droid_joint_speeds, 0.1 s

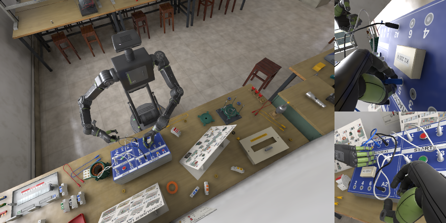R joints -15 54 19 103 113 -57 5, 407 -320 938, 1 87 -50, 100 1 4, 12, tips 17 28 106, 17 66 107, 6 43 74, -10 40 66, -21 39 60. L joints 62 6 -66 66 85 -42 -108, 586 -153 913, 71 -43 -56, 58 81 12, 0, tips 13 -42 123, 22 -60 128, 4 -49 125, -12 -47 122, -28 -49 109. Torso joints 413. Base. Camera 989 -145 2018, -47 20 -86, 45 89 -4

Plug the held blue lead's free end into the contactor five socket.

[0.00, 0.00, 0.01, 0.00, 0.00, 0.00, 0.00, 0.87, 0.000, 0.000, 0.000, 0.000, 0.000, 0.000, 0.000, 0.000, 0.000, 0.000, 0.000, 0.000, 0.000, 0.000, 0.000, 0.09, 0.11, -0.28, 0.14, 0.13, 0.19, 0.14, 1.00, 0.000, 0.000, 0.000, 0.000, 0.000, 0.000, 0.000, 0.000, 0.000, 0.000, 0.000, 0.000, 0.000, 0.000, 0.000, -0.002, 0.000, 0.000, 0.00]
